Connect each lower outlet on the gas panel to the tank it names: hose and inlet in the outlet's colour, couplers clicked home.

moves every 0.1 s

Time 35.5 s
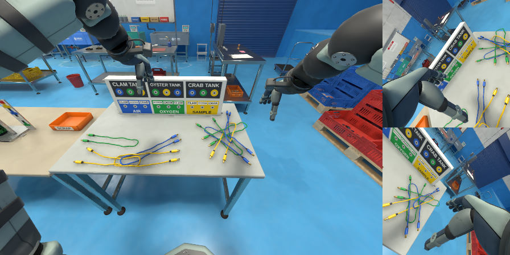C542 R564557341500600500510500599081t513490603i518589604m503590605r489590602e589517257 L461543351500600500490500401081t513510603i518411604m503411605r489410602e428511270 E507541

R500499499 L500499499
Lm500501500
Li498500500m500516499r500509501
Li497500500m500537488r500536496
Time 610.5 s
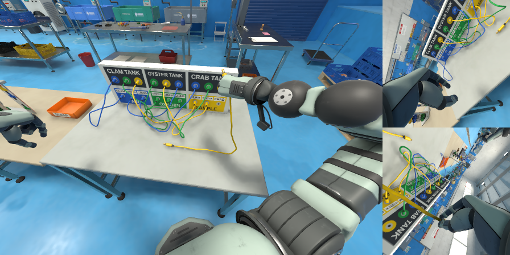C548 R529551344512534593401497514000t507530605i514544606m506538553r491536547e608550292 L395568300479598501496500400011t513477604i513444605m506464563r492466556e453501233 E478548

hold
R499499498
hold
hold
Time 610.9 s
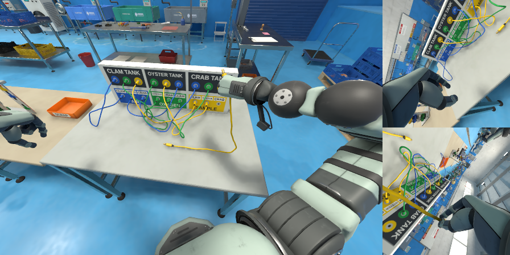C548 R529551344512534593401497514000t507530605i514544606m506538553r491536547e607550292 L395568300479598501496500400011t513477604i513444605m506464563r492466556e453501233 E478548

hold
hold
hold
hold
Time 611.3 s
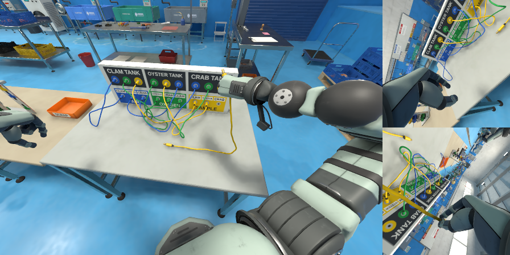C548 R529551344512534593401497514000t507530605i514544606m506538553r491536547e607550292 L395568300479598501496500400011t513477604i513444605m506464563r492466556e453501233 E478548

R501501500499500500500
R502503503
R503507507498499501500
R504511511497499501500
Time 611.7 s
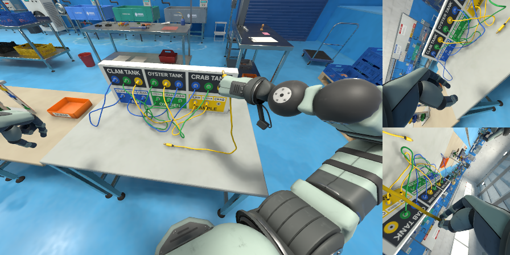C548 R530554347511536593401496513000t507530605i514544606m506538553r491536547e608552292 L395568300479598501496500400011t513477604i513444605m506464563r492466556e453501233 E478548

R506515516496499501500
R508518519495498500500
R509520520494498500500
R509520521494498501500
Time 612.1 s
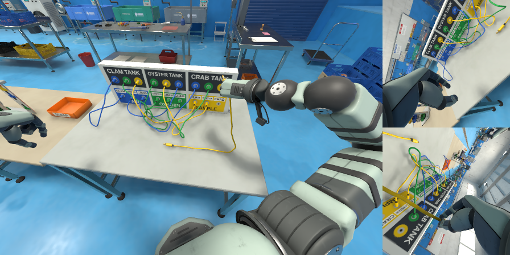C548 R533562355509544589401497511000t507530605i514544606m506538553r491536547e611559291 L395568300479598501496500400011t513477604i513444605m506464563r492466556e453501233 E478548

R508521521494498501500
R507522520495499501500
R506523519495499501500
R505524518494499501500
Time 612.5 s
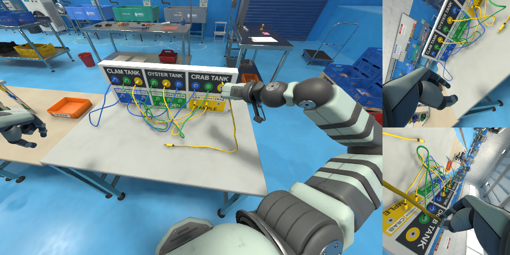C548 R536573364507551586401497510000t507531605i514544606m506538553r491536547e612565291 L395568300479598501496500400011t513477604i513444605m506464563r492466556e453501233 E478548

R503525518494500501500
R502525517494500501500
R502526517494500501500
R502525516494500501500
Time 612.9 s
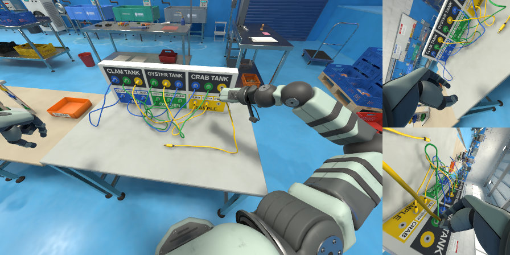C548 R537584372506559580401496510000t507531605i514544606m506538553r491536547e611566292 L395568300479598501496500400011t513477604i513444605m506464563r492466556e453501233 E478548

R502526516494500501500
R502527516494500501500
R502530516493500502500
R501532515492500502500
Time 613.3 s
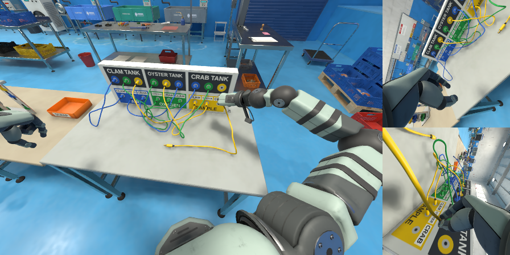C548 R538597379504568574401495510000t507531605i514544606m506538553r491536547e609565295 L395568300479598501496500400011t513477604i513444605m506464563r492466556e453501233 E478548

R501533513492500503500
R501534513492500503500
R502533512492500503500
R501529512494501503500
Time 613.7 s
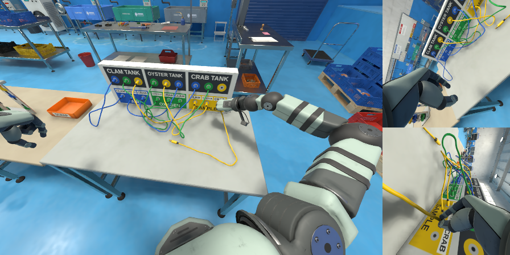C548 R538612385502576565401492511000t507530605i514544606m506538553r491536547e606565300 L395568300479598501496500400011t513477604i513444605m506464563r492466556e453501233 E478548

R501522510496501502500
R501516508497500501500
R500508506
R500504503
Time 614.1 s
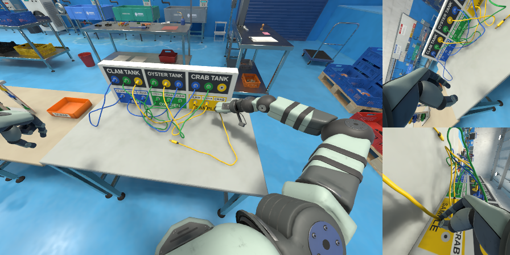C548 R538619389501579562401491512000t507530605i514544606m506538553r491536547e603565303 L395568300479598501496500400011t513477604i513444605m506464563r492466556e453501233 E478548

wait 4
L499500499
R499498499
hold
hold
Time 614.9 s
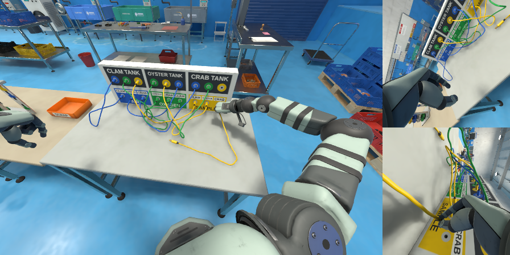C548 R538619389501578562401491512000t507530605i514544606m506538553r491536547e602565303 L395568300479598501496500400011t513477604i513444605m506464563r492466556e453501233 E478548

R499499499
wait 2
R501499500
R503499501
R506500502
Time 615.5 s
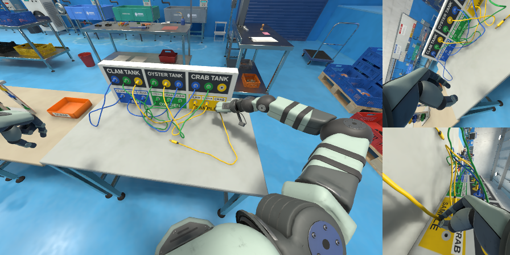C548 R539619390501578562401491512000t507530605i514544606m506538553r491536547e602565304 L395568300479598501496500400011t513477604i513444605m506464563r492466556e453501233 E478548

R509501504
R509501505
R508500504
R506499503
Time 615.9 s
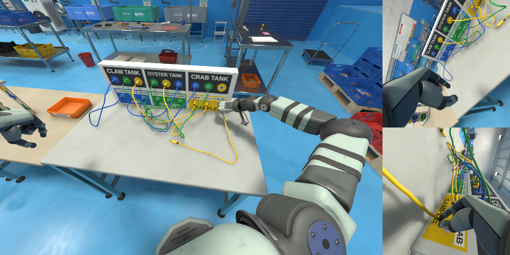C548 R543620392501579562401491512000t507530605i514544606m506538553r491536547e602565304 L395568300479598501496500400011t513477604i513444605m506464563r492466556e453501233 E478548

R503499501e500505501
R501499500e500505501
Re499501501
hold
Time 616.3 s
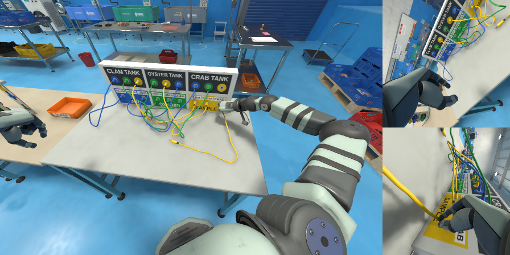C548 R544620392501579562401491512000t507530605i514544606m506538553r491536547e602566304 L395568300479598501496500400011t513477604i513444605m506464563r492466556e453501233 E478548

hold
R499499500
R500499502
R500499504
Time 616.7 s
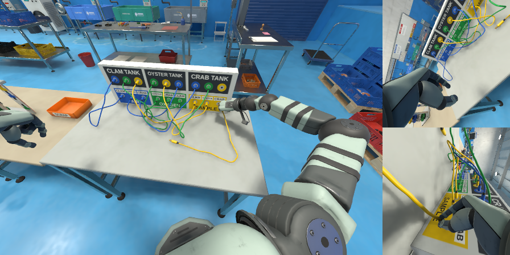C548 R544620393501578562401491512000t507530605i514544606m506538553r491536547e602566304 L395568300479598501496500400011t513477604i513444605m506464563r492466556e453501233 E478548

R500499504
R498498503
R495497502500501500500
R493495502t506518494i502485494
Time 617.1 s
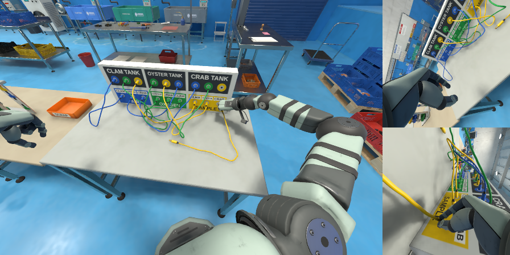C548 R543620395501579561401492513000t509529605i514543606m506538553r491536547e600565306 L395568300479598501496500400011t513477604i513444605m506464563r492466556e453501233 E478548

R491494502501501500500t506521493i503483493
R490494502t505523491i502481491
R490494502501501501500t505525490i502479490
R492494503501501501500t505528488i504478488
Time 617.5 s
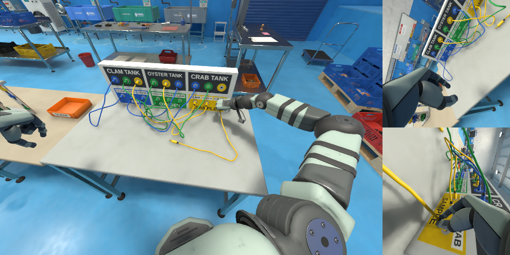C548 R540618395502579561401491514000t511529606i515542605m506538553r491536547e599564307 L395568300479598501496500400011t513477604i513444605m506464563r492466556e453501233 E478548

R494495503501501500500t505529488i504477488
Rt504524490i504483490
Rt507521491i503485491
R500498497t507515493
